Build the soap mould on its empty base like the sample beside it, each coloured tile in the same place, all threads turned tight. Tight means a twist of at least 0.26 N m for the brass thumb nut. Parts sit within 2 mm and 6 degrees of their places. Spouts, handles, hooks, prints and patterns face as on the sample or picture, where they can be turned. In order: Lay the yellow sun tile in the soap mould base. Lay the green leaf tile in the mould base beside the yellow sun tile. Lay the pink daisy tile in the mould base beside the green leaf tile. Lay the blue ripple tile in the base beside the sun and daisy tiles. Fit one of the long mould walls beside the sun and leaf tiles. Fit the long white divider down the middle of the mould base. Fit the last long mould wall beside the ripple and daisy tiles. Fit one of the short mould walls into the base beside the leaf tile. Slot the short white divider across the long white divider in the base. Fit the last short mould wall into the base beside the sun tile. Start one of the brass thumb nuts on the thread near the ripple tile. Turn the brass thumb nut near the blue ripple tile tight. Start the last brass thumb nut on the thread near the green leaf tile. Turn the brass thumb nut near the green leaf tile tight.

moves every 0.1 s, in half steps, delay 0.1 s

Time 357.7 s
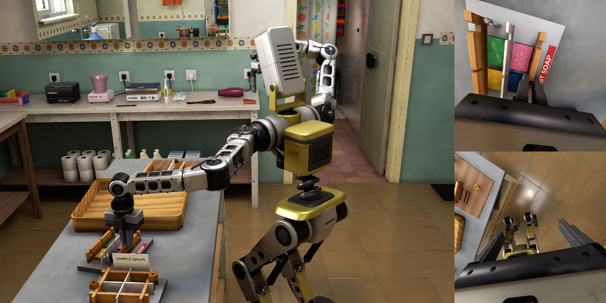C521 R537624762500600500576500566110e607587759 L414703563500600500596500472019e485643566

hold
L500494500
L500478500
L502456504500500500506e503494497
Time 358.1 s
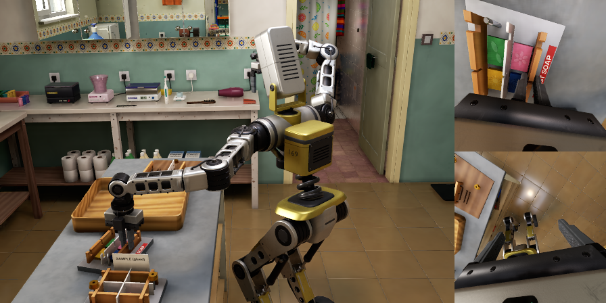C521 R537624762500600500576500566110e607587759 L414702563500600500596500472014e485643566

L505434515e503492497
L507426534
L510450565500498500500
L514480590
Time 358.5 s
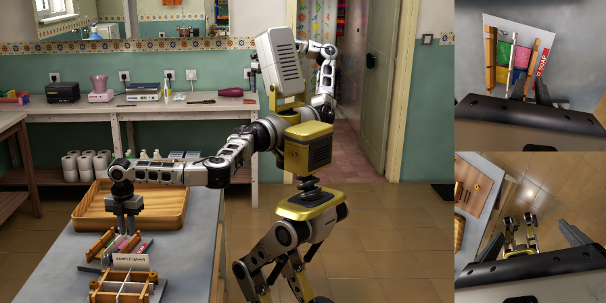C521 R537624762500600500575500566110e607587759 L415688569500600500596500472020e487640566

L517494601500498500500
L518500603500496500500e496506502
L518500603e485510505
L517500604501498499500
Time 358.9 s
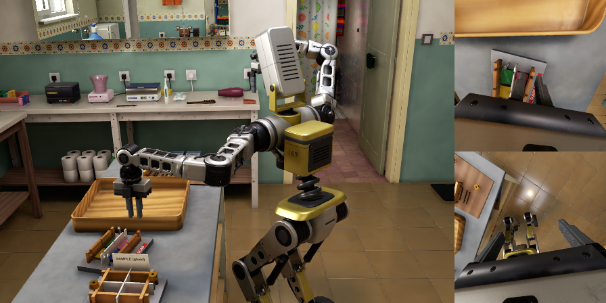C521 R537624762500600500576500565110e607587759 L418687588500600499597500474020e486640566

L518500603501496499500
L518502603
L517500601501498501500
L517500601501496501500e454504522
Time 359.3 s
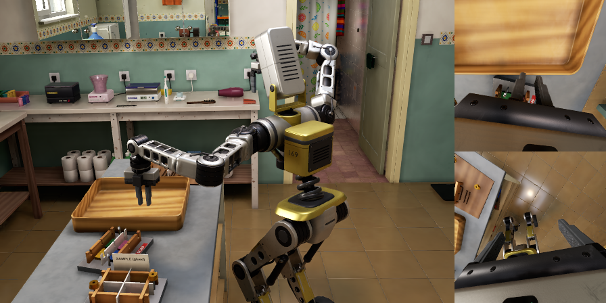C521 R537624762500600500576500566110e607587759 L422687610500600499597500476020e480640569

L518500603e444510530
L517500604501498499500
L517500601501496499500
L517500601
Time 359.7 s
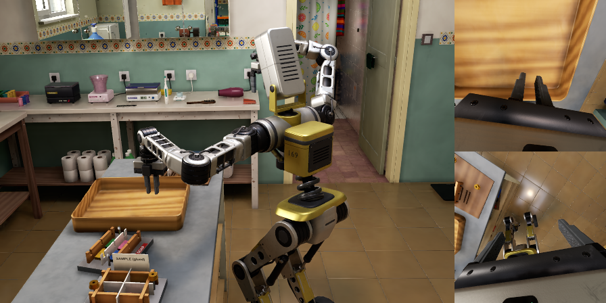C521 R537624762500600500576500566110e607587758 L426687632500600500598500478020e468641575

L518500603500498500500
L518500603500496500500
L518500603
L517500601
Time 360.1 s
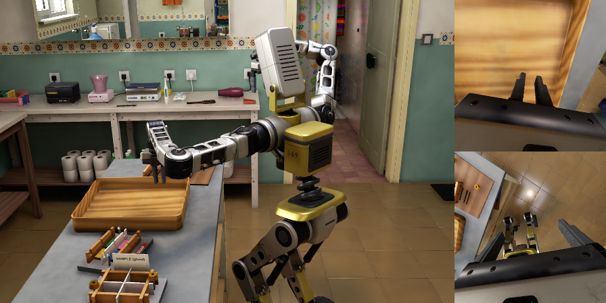C521 R537624762500600500576500566110e607587758 L429687655500600499598500481020e454641588

L517500601500496500500
L518500603
L518500603503496500500
L517500601e466498594
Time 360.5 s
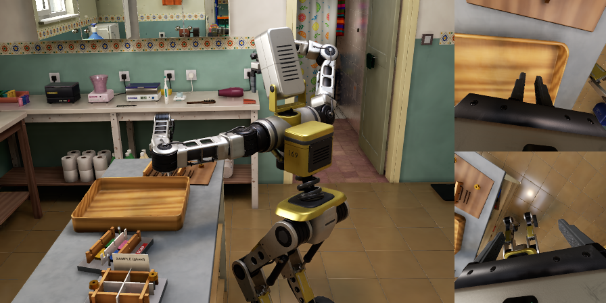C521 R537624762500600500576500566110e607587758 L433687677500600499599500483020e441643607

L517500601501498501500e474494597
L517500604500498500500
L518500603500496500500
L517504599
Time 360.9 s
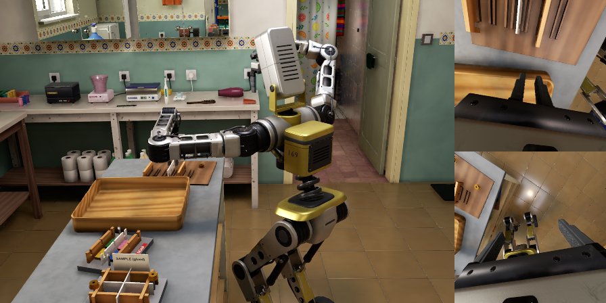C521 R537624762500600500576500566110e607587759 L438687702500600499599499485020e435642634

L515516592501498501500
L513528579
L508536549
L503536520
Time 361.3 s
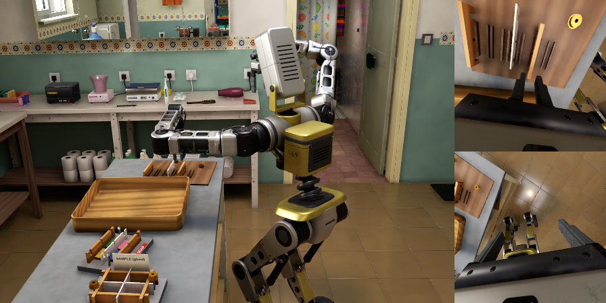C521 R537624762500600500576500566110e607587759 L441690719500600499599500487020e436644648

L500522503
L499506499500498500500
hold
hold
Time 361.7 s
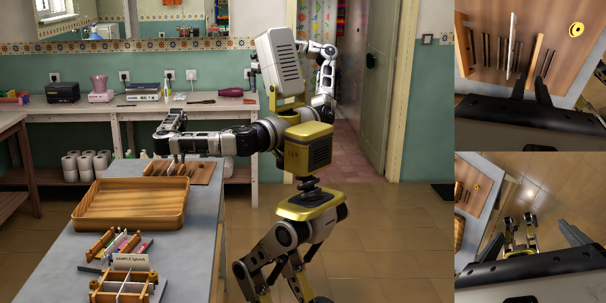C521 R537624762500600500576500566110e607587759 L441695722500600499599500488020e436646650

L501512501
L503526503
L504536501
L503536500
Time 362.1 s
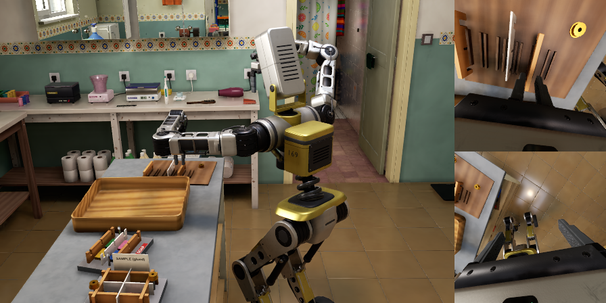C521 R537624762500600500576500566110e607587759 L441698722500600499599500488020e437647651

L500530500
L500524500
L500514500
hold
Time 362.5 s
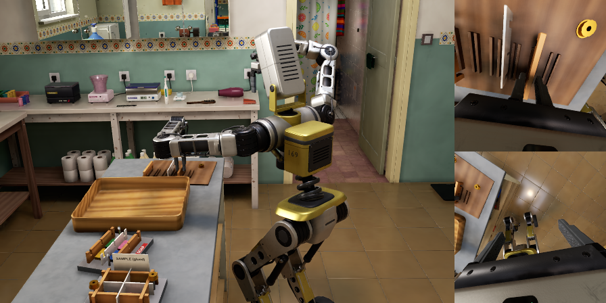C521 R537624762500600500576500566110e607587759 L442704722500600499599500488020e437650651

hold
L500500500500500500486
hold
hold
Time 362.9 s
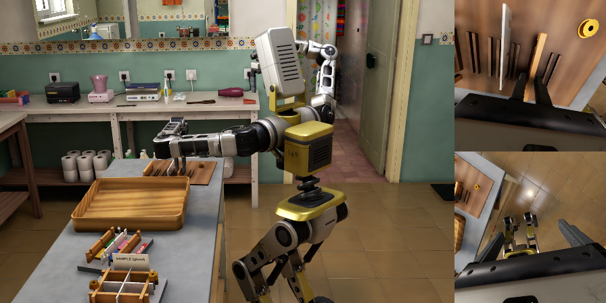C521 R537624762500600500576500566110e607587759 L442705722500600499599500488008e437650650

hold
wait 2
L500480500
L499456499
L497428489501498501500
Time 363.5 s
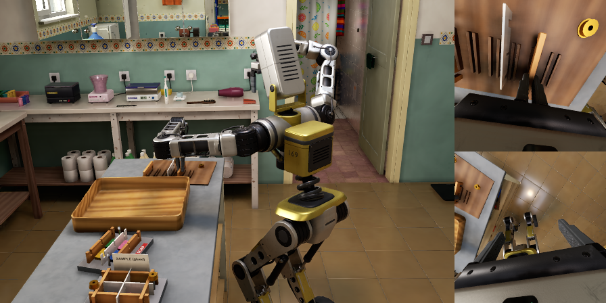C521 R537624762500600500576500566110e607587759 L442704722500600499599500488008e437649650

L495414473500492500500
L487426447500484500500
L481450421500478500500
L479476403501472499500
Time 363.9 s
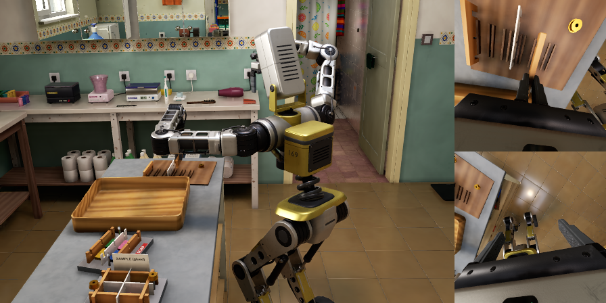C521 R537624762500600500576500566110e607587759 L440688716500600500600500494008e436643645

L479492397499470499500
L477500396499470499500
L476500397500470500500
L477500396500470500500
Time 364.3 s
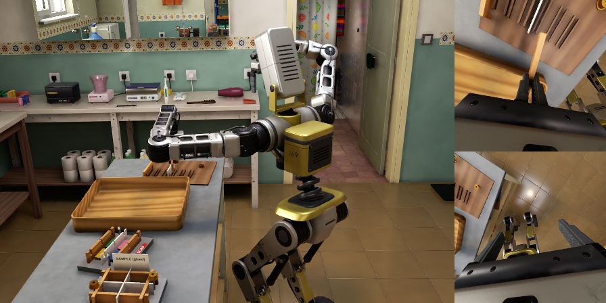C521 R537624762500600500576500566110e607587759 L435684694500600500599500515008e436642623

L477500396499472499500
L476500397499470499500
L476500397500470500500
L477500396500470500500
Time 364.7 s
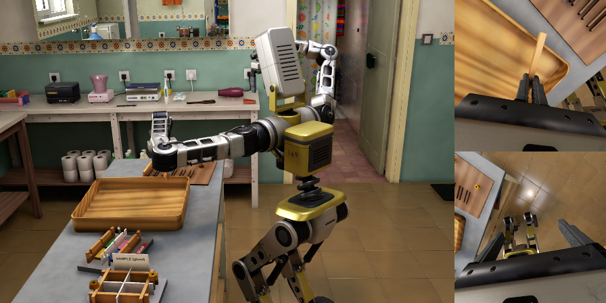C521 R537624762500600500576500566110e607587759 L430684672500600500593500537008e444642602

L477500396497470500500
L476500397497470500500e556498432
L476500397500472500500e558502439
L477500396500472500500e559502446
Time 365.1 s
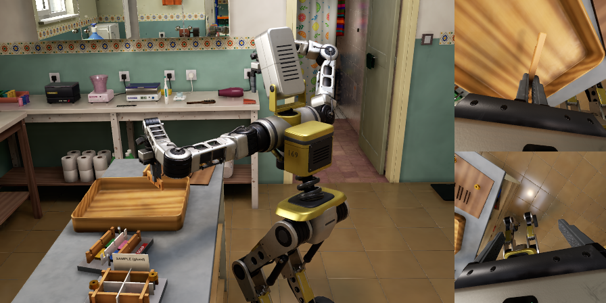C521 R537624762500600500576500566110e607587758 L425684646500600500580500559008e460641582

L477500396500470500500e557500455
L476500397500470500500e553500462
L476500397499470501500e549500469
L477500396499470501500e543500475
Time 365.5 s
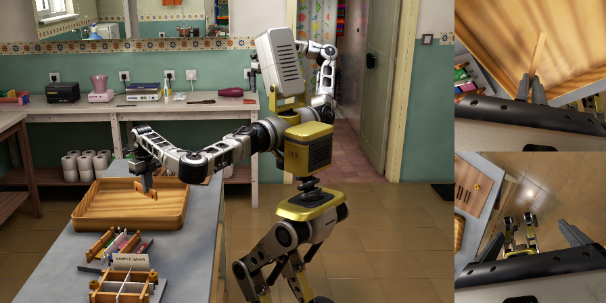C521 R537624762500600500576500566110e607587758 L420684626500600501568499574008e469641574

L477498396499470499500e540500478
L476498397499470499500e532500484
L476500397499470501500
L476500397499470501500
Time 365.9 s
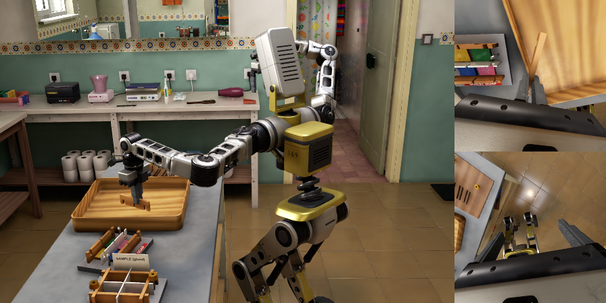C521 R537624762500600500576500566110e607587758 L415684604501600500549499587008e478641570

L479502403500472500500
L484514427500480500500
L489526454499488501500
L494526478499494501500
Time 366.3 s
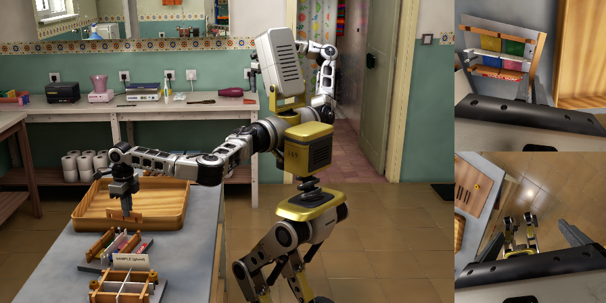C521 R537624762500600500576500566110e607587758 L411686583500600501530499595008e481640568

L498520493e501510499
L500512500
L500504503
hold
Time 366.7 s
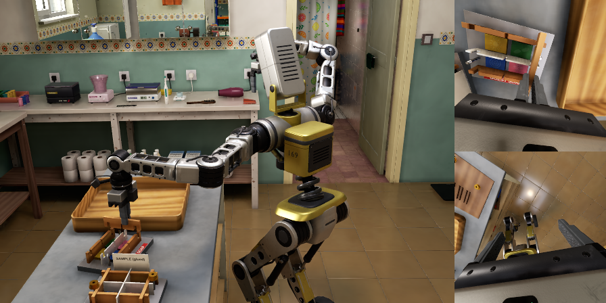C521 R537624762500600500576500566110e607587758 L410690581500600500528500596008e481641568

hold
L500508500
L503518500
L503524500
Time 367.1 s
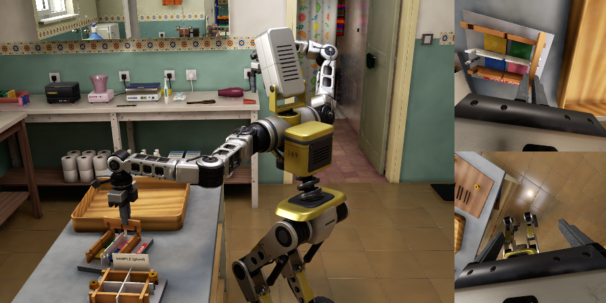C521 R537624762500600500576500566110e607587758 L410691581500600500528500596008e481641568

L500524500
L499526501
L499528501
L500530500
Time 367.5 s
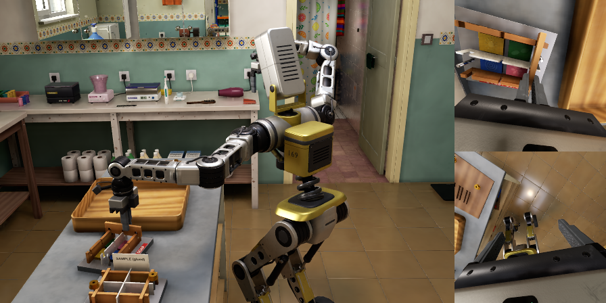C521 R537624762500600500576500566110e607587758 L410697581500600500528500596008e481642568

L500530500
L500518500
L500506500
hold
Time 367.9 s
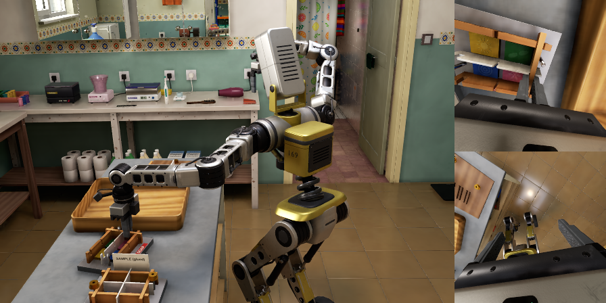C521 R537624762500600500576500566110e607587758 L410702581500600500528500596008e481642568

hold
L500502500500500500506
hold
hold
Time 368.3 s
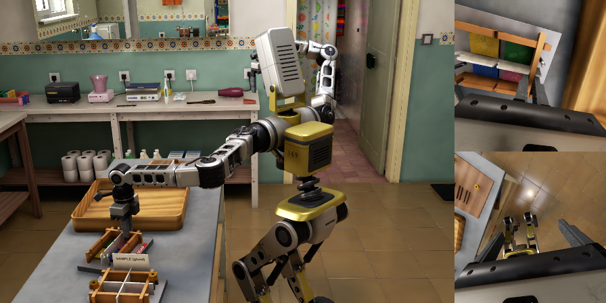C521 R537624762500600500576500566110e607587758 L410702581500600500528500596014e481642568

hold
L500488500
L500468500e501502499
L502448510500502500500
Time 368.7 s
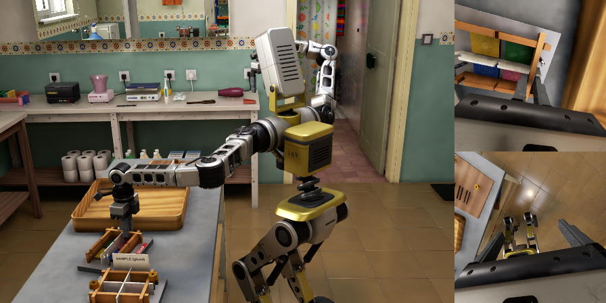C521 R537624762500600500576500566110e607587758 L411700581500600500528500596014e481642568

L504436528500508500500
L507446556500514500500
L511474585500522500500
L511494602499526499500e473506511
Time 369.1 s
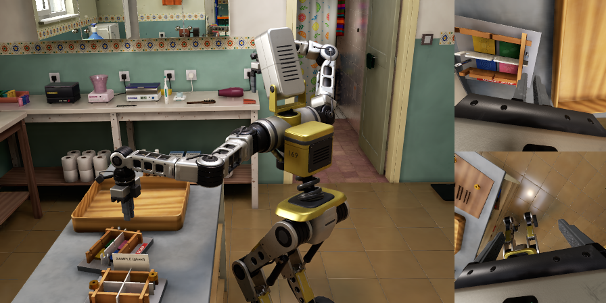C521 R537624762500600500576500566110e607587758 L412689590499600500536500593014e481641568

L513502606499528499500
L513502606501528499500
L513500606503528500500
L511500607500526500500
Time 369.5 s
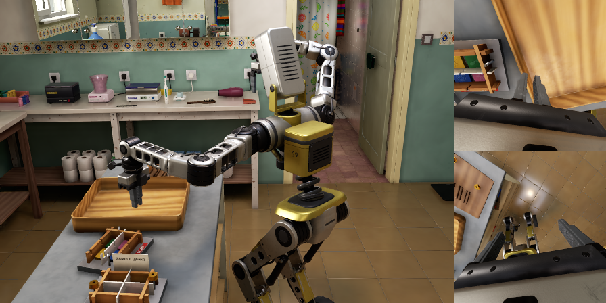C521 R537624762500600500576500566110e607587759 L414689613500600500554500584014e474641571

L513500606500526500500
L513500606501528499500
L513500606501528499500
L513500606500528500500
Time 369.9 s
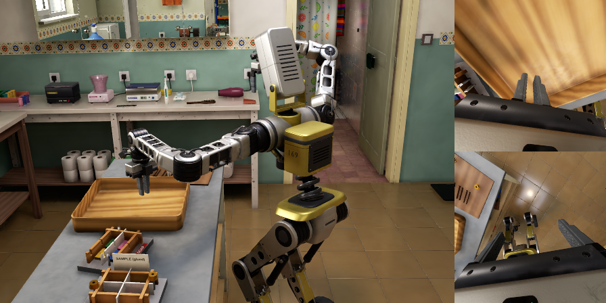C521 R537624762500600500576500566110e607587759 L417689636500600500570500571014e463641579

L513500606501526501500
L513500606501526501500
L513500606500528500500
L513500606501528499500
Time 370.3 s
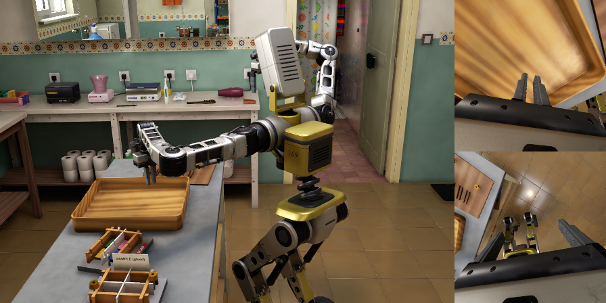C521 R537624762500600500576500566110e607587759 L420689659500600500583501555014e451641592

L513500606501528499500
Re501500499 L513500606500528500500e461496587
L513500606501526501500
L513498606501526501500
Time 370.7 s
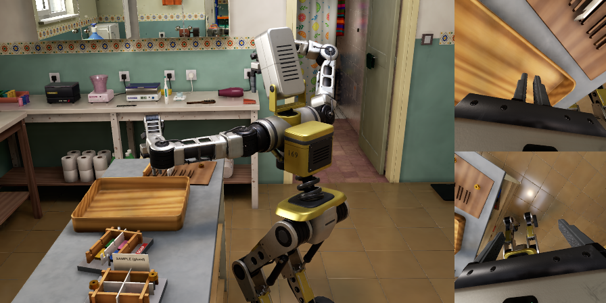C521 R537624762500600500576500566110e607587758 L423689685500600500594500534014e438642615

L514500604500528500500
L513500606500528500500
L513500606501528501500
L513500606501526501500
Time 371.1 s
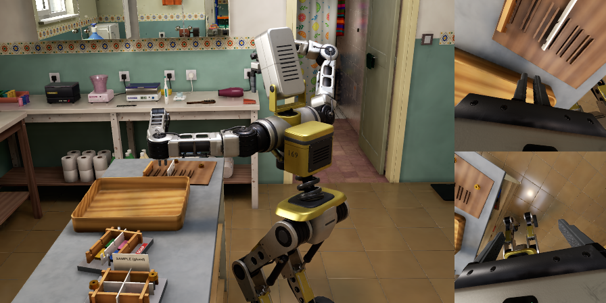C521 R537624762500600500576500566110e607587758 L425689705500600499599500516014e435642632

L511500604500526500500
L511504602500526500500
L512508597501526501500
L509518575503520500500
